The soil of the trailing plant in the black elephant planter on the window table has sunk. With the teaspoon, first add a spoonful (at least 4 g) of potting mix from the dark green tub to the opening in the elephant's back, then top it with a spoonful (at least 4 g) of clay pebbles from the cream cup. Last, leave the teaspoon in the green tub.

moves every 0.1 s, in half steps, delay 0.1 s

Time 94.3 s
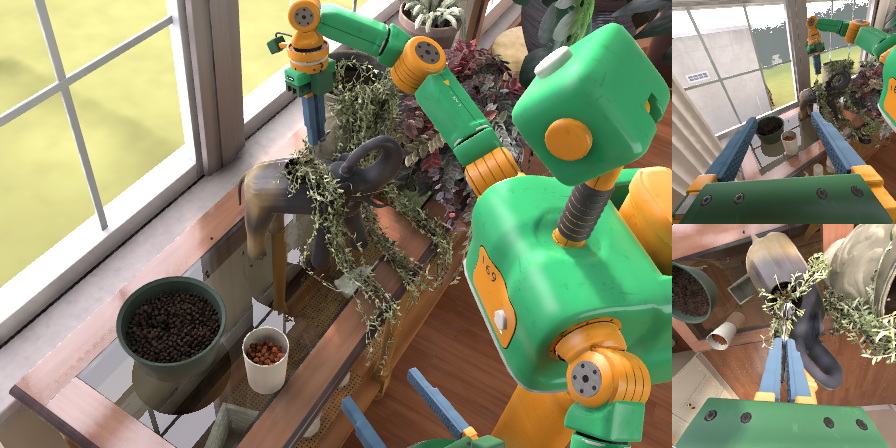C547 R503692477514598484576500565006e543650479 L524671345450517585587508549080e584701305

R503500500
hold
hold
hold
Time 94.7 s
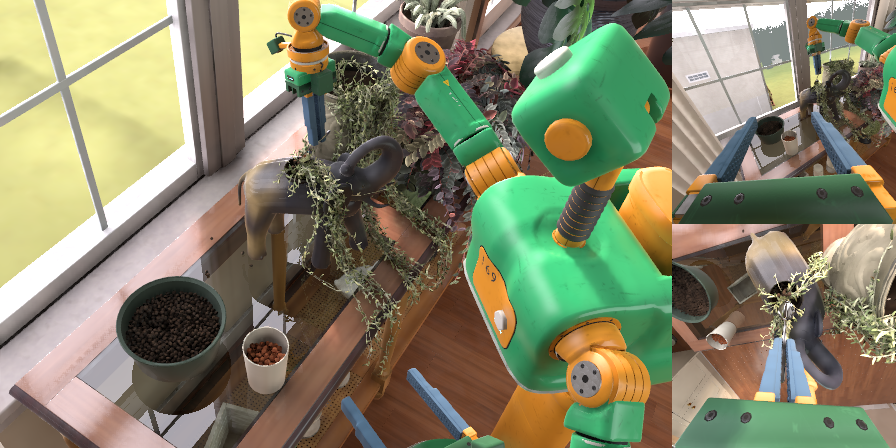C547 R503692477514598484576500565006e543650479 L524672345450517585587508549080e584701305

hold
hold
hold
hold
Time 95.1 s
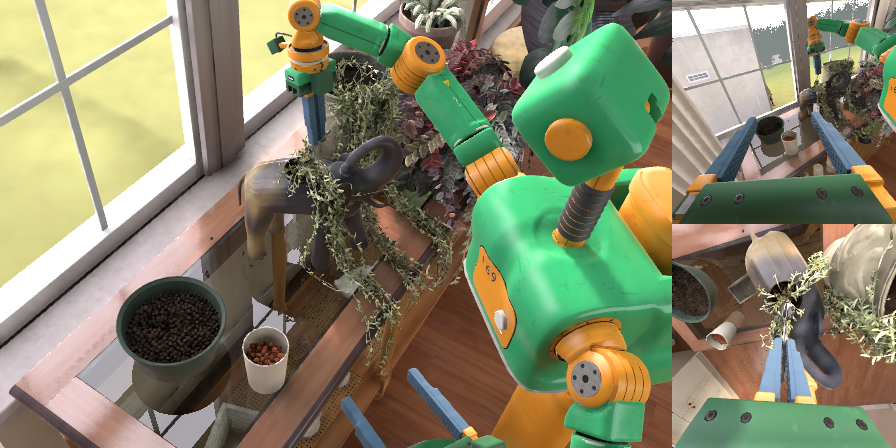C547 R503692477514598484576500565006e543650479 L524672345450517585587508549080e584701305

hold
hold
hold
hold
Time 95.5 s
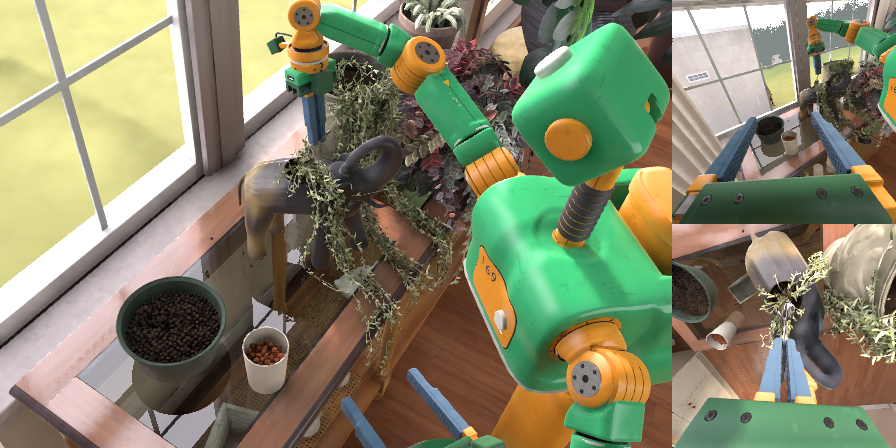C547 R503692477514598484576500565006e543650479 L524672345450517585587508549080e584701305

hold
hold
hold
hold
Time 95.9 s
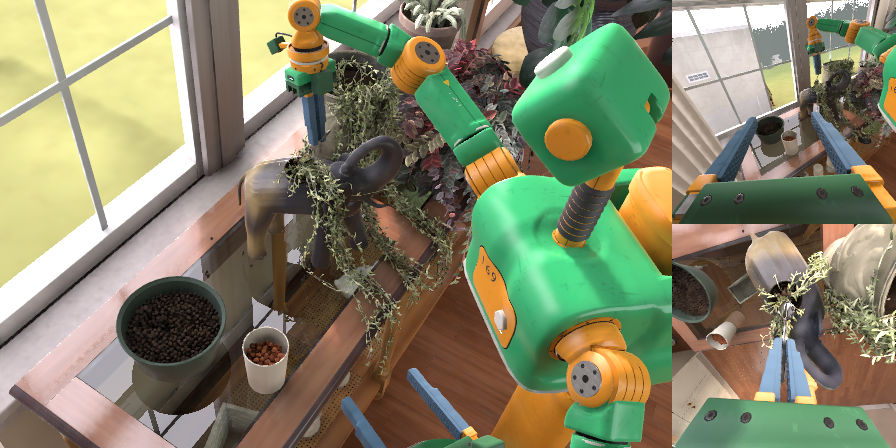C547 R503692477514598484576500565006e543650479 L524672345450517585587508549080e584701305

hold
hold
hold
hold
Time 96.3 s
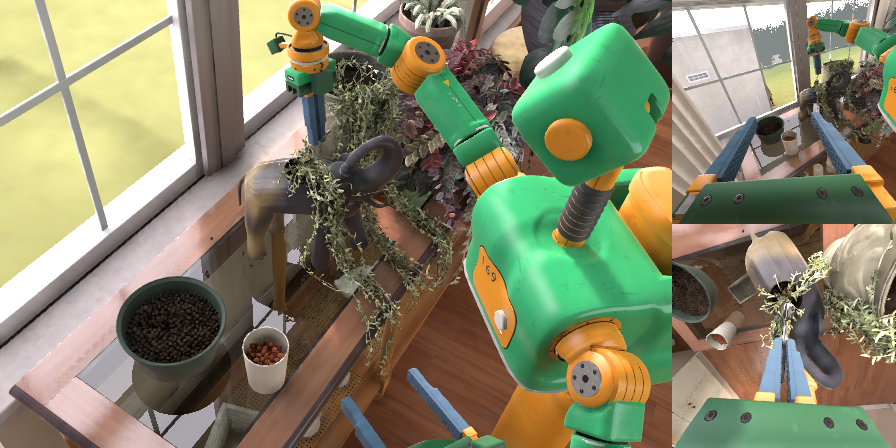C547 R503692477514598484576500565006e543650479 L524672345450517585587508549080e584701305

hold
hold
hold
hold
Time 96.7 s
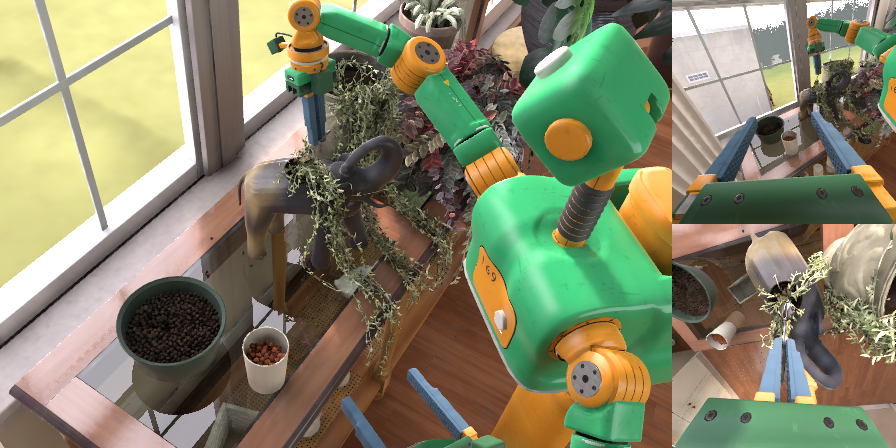C547 R503692477514598484576500565006e543650479 L524672345450517585587508549080e584701305

hold
hold
hold
hold
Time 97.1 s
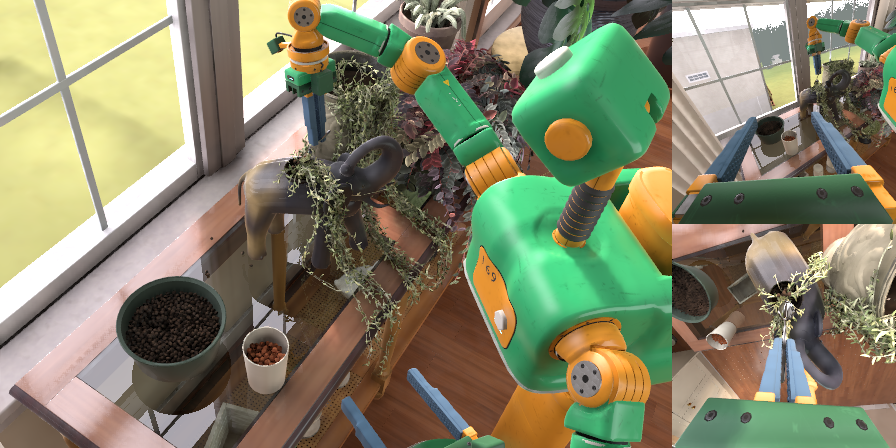C547 R503692477514598484576500565006e543650479 L524672345450517585587508549080e584701305

hold
hold
hold
hold
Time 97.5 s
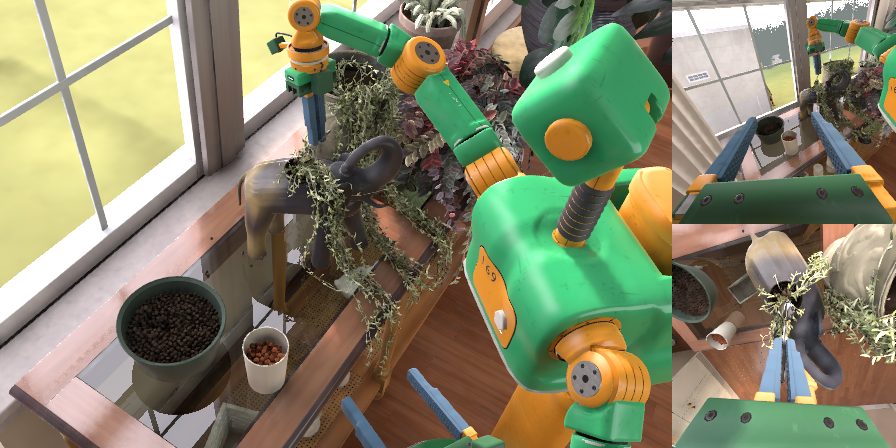C547 R503692477514598484576500565006e543650479 L524672345450517585587508549080e584701305

hold
hold
hold
hold
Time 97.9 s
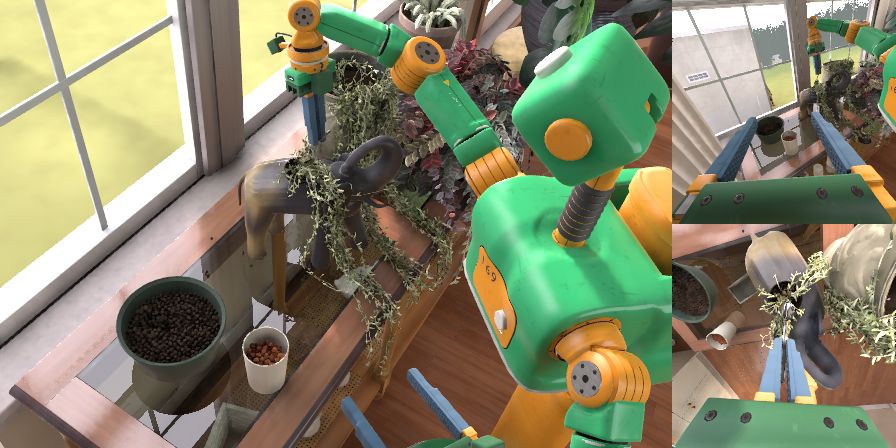C547 R503692477514598484576500565006e543650479 L524672345450517585587508549080e584701305

hold
hold
hold
hold
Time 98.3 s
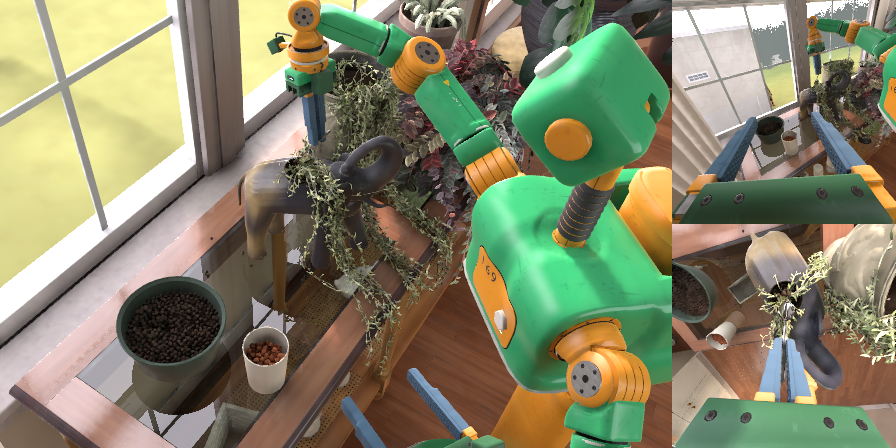C547 R503692477514598484576500565006e543650479 L524672345450517585587508549080e584701305

hold
hold
hold
hold
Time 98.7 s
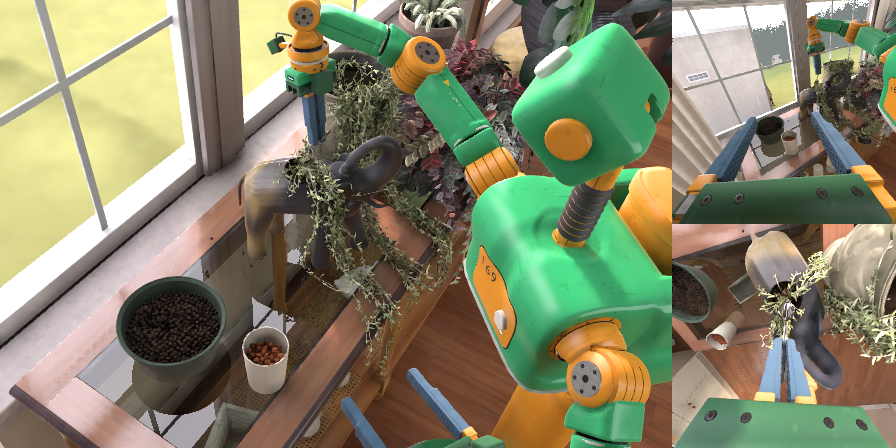C547 R503692477514598484576500565006e543650479 L524672345450517585587508549080e584701305

hold
hold
hold
hold
hold
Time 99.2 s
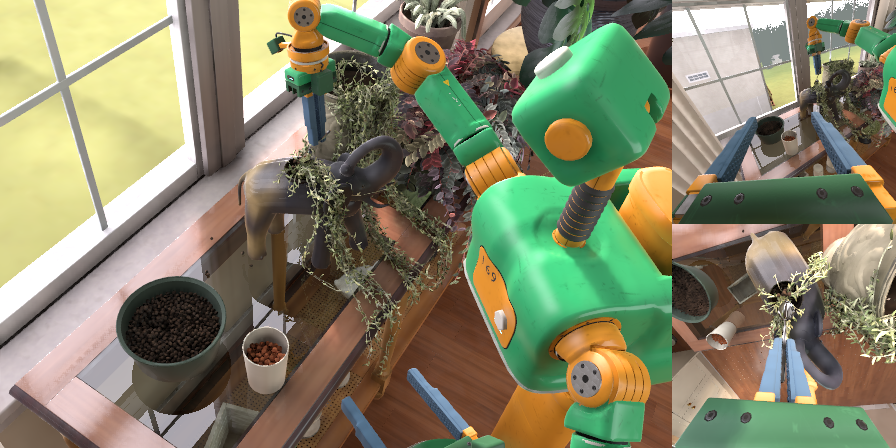C547 R503692477514598484576500565006e543650479 L524672345450517585587508549080e584701305

hold
hold
hold
hold
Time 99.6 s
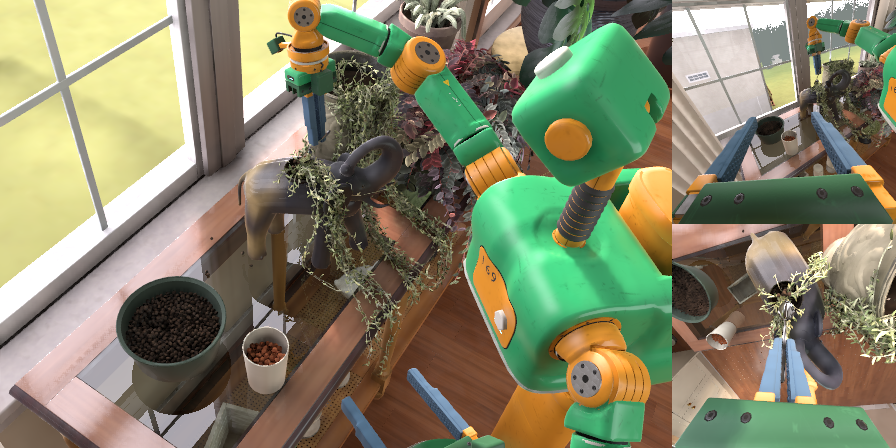C547 R503692477514598484576500565006e543650479 L524672345450517585587508549080e584701305

hold
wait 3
R504502498
R504506498
R501510499
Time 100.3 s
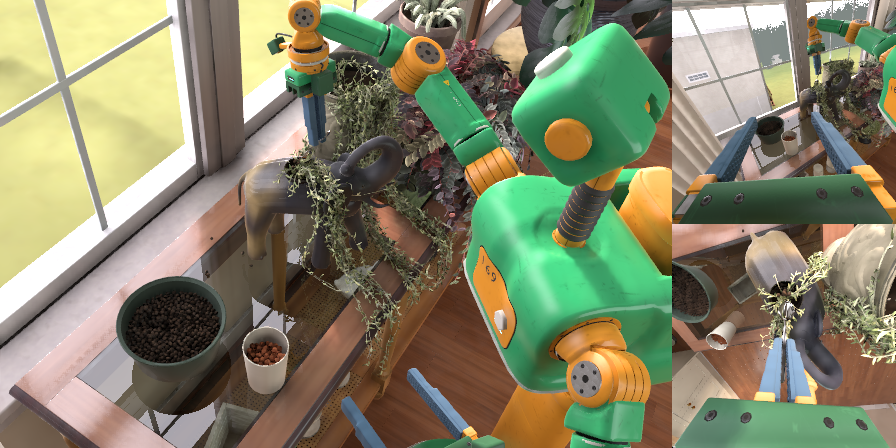C547 R503692477514598484576500565006e543651480 L524672345450517585587508549080e584701305

R501510499
R501508499
R501506499
R500502500
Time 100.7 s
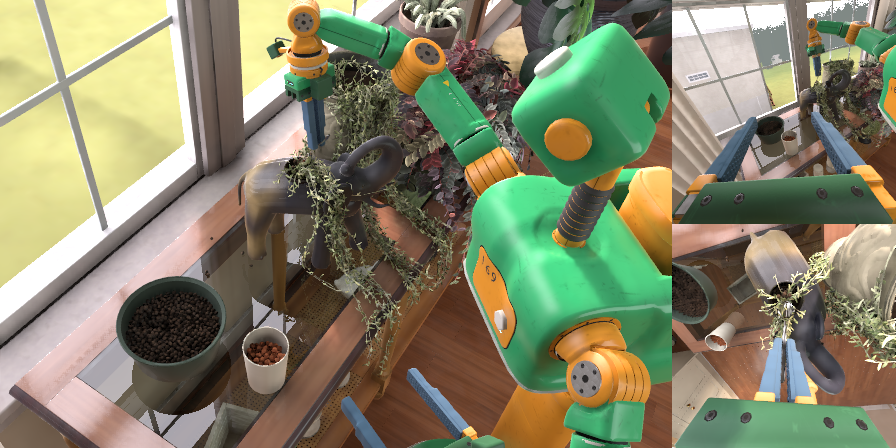C547 R503694477514598484576500565006e543652480 L524672345450517585587508549080e584701305

R497502503
R496500504
R495500503501500501500
R495500503
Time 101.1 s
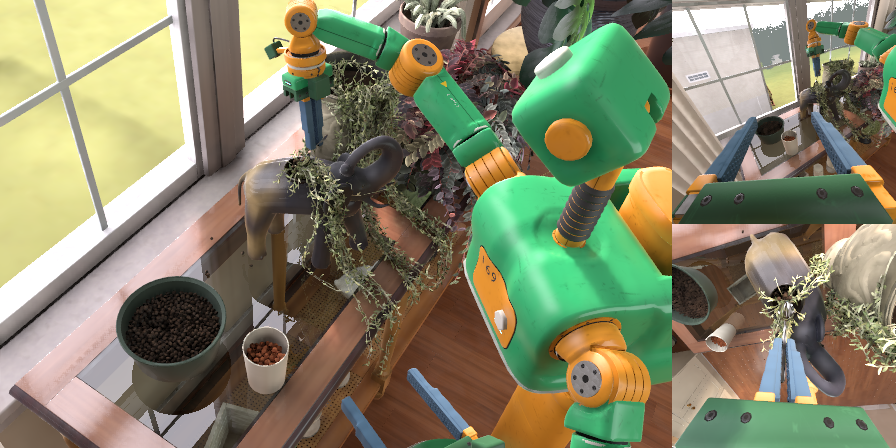C547 R501695478514598484576500565006e542651479 L524672345450517585587508549080e584701305

R496500504
R496498504
R495498503
hold
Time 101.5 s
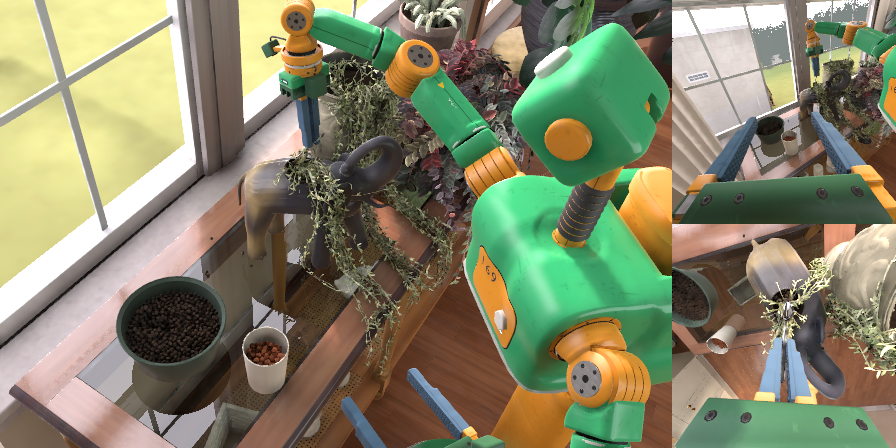C547 R500695479514598484576500565006e540651477 L524672345450517585587508549080e584701305

R500498500
R506494500
R510490498
R513488498
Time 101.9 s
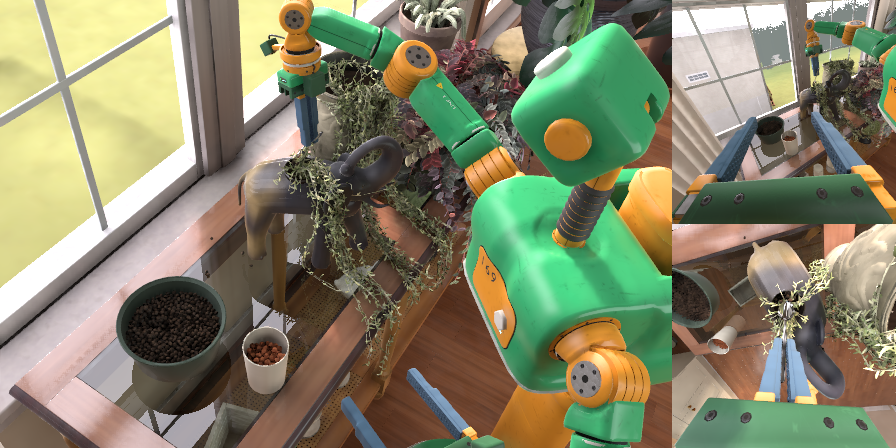C547 R500694479513598484576500565006e540651477 L524672345450517585587508549080e584701305

R513490498
R513496498
R513500498
R513504498
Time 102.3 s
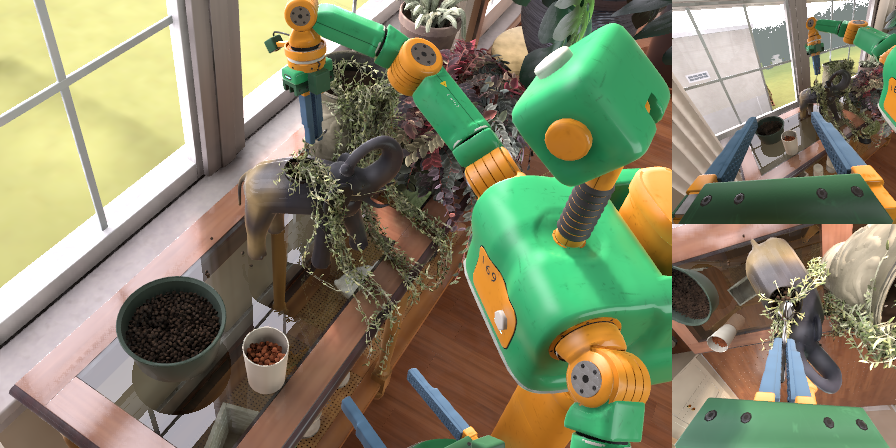C547 R502693478513598484576500565006e542651479 L524672345450517585587508549080e584701305

R511504499
R507504501
R504502501
R501502501
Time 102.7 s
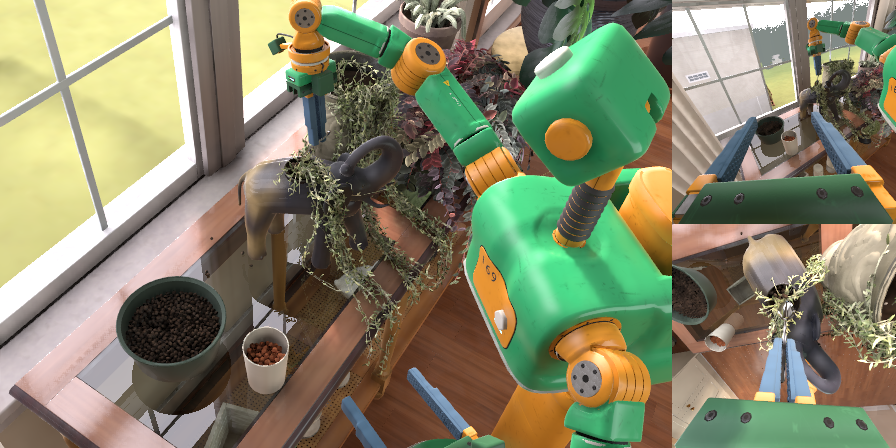C547 R503693479513598484576500565006e543652480 L524671345450517585587508549080e584701305

R500500503
R499500504
R499500504
R496500504
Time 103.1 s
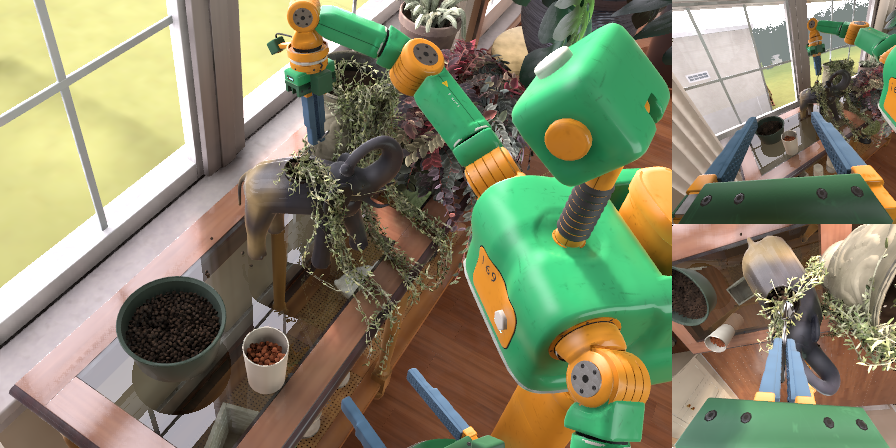C547 R502694480514598484576500565006e542651479 L524672345450517585587508549080e584701305

R496500504
R498500506
R499500504
R500498500
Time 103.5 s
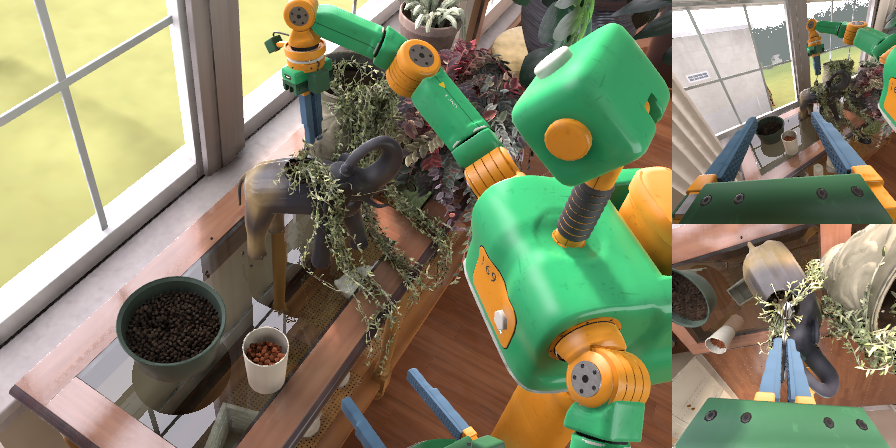C547 R501694481514598484576500565006e540651478 L524672345450517585587508549080e584701305

R501496499
R502490494
R504488490
R506488487e504486496
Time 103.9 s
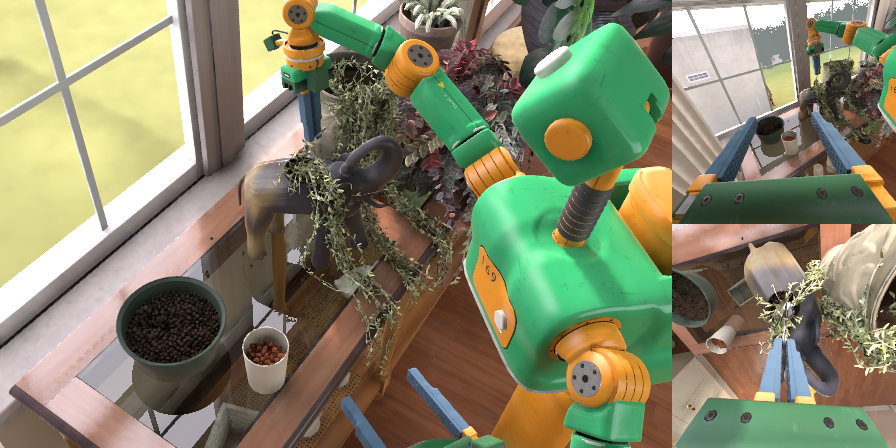C547 R501692480513598484576500565006e540650477 L524672345450517585587508549080e584701305

R508492485
R506496484
R505502483
R503502484
